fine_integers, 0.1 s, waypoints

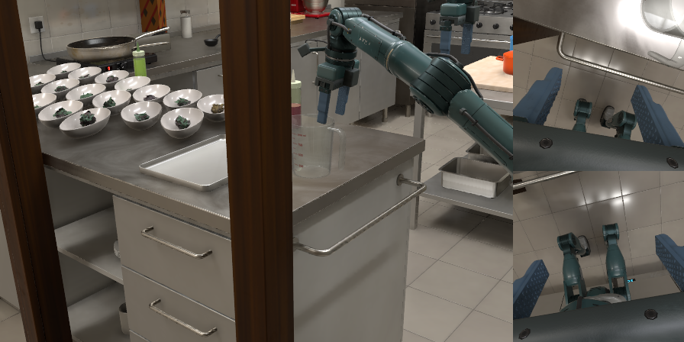R 440 -130 1208, 0 0 -100, 0 -100 0, 110. L 576 208 1110, 16 0 -99, 8 -100 1, 72. Camera -188 1338 1489, 62 -70 -36, -76 -65 -3
43968,-12974,120824,31414,-9,19,11000,57582,20785,110951,31258,1243,2463,7200

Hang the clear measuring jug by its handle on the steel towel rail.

43978,-12969,120810,31418,-12,6,11000,61859,17813,110725,30965,1916,4080,7200
